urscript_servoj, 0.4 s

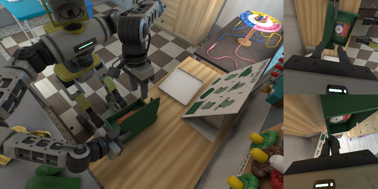R joints 91 50 -97 84 -33 55 -75, 513 -117 121, 4 85 -53, -100 4 -1, 7. L joints 124 4 -97 66 113 -93 -37, 485 -24 288, 21 -4 -98, -97 15 -22, 46. Torso joints 271. Base. Camera 676 -243 687, -36 44 -82, 72 69 6
servoj([1.5852, 0.8706, -1.7007, 1.4679, -0.5831, 0.9683, -1.3148]) # right
rq_move(238) # right
servoj([2.1672, 0.0781, -1.6854, 1.1571, 1.9699, -1.6185, -0.6461]) # left
rq_move(148) # left
set_torso([0.271])
set_base([0.000, 0.000, 0.0000])

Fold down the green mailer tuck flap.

servoj([1.5857, 0.8681, -1.7016, 1.4656, -0.5837, 0.9715, -1.3141]) # right
rq_move(255) # right
servoj([2.0609, -0.1308, -1.7023, 0.6715, 1.8722, -1.6343, -0.9182]) # left
set_base([0.000, 0.000, -0.0001])
